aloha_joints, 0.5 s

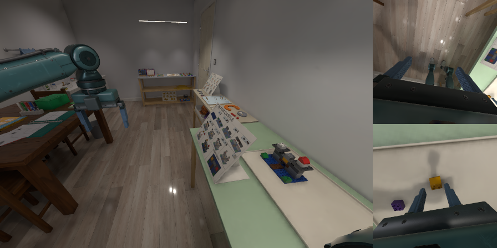R joints 47 127 -102 121 -92 37 -104, 101 -536 58, 0 -1 -100, 99 11 0, 46. L joints 108 31 -90 74 103 -103 44, 533 184 345, 0 0 -100, 0 -100 0, 110. Torso joints 397. Base. Camera 118 -17 570, 85 -16 -51, -19 -98 0
[1.891, 0.545, -1.569, 1.292, 1.792, -1.805, 0.773, 1.00, 0.826, 2.210, -1.778, 2.115, -1.599, 0.649, -1.812, 0.42, 0.397, 0.000, 0.000, 0.000]

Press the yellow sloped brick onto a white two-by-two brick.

[1.891, 0.545, -1.569, 1.292, 1.792, -1.805, 0.773, 1.00, 0.821, 2.188, -1.789, 2.104, -1.613, 0.638, -1.796, 0.42, 0.397, 0.000, 0.000, 0.000]
